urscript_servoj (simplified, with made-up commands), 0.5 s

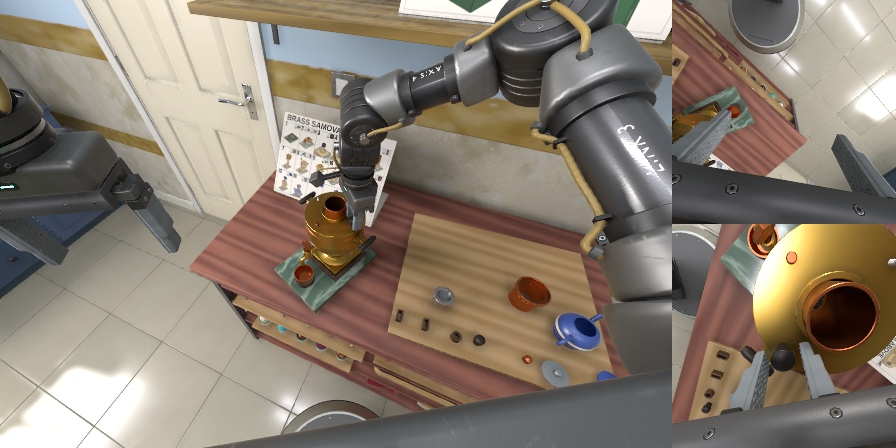R joints 110 8 -128 92 -55 19 -106, 551 -112 1041, 0 0 -100, 99 15 0, 35. L joints 143 36 -96 138 -72 47 -162, 325 207 1302, 0 0 -100, 0 100 0, 110. Torso joints 846. Camera 127 -10 1538, 64 -9 -77, -13 -99 0
right: servoj([1.9142, 0.1367, -2.2284, 1.6017, -0.9587, 0.3242, -1.8456])
right: rq_move(175)
left: servoj([2.4942, 0.6283, -1.6673, 2.4105, -1.2591, 0.8257, -2.8308])
left: rq_move(0)
set_torso([0.846])

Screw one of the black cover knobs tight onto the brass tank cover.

right: servoj([1.9322, 0.1257, -2.2604, 1.6080, -0.9230, 0.3386, -2.7380])
left: servoj([2.4957, 0.6286, -1.6670, 2.4094, -1.2599, 0.8279, -2.8320])
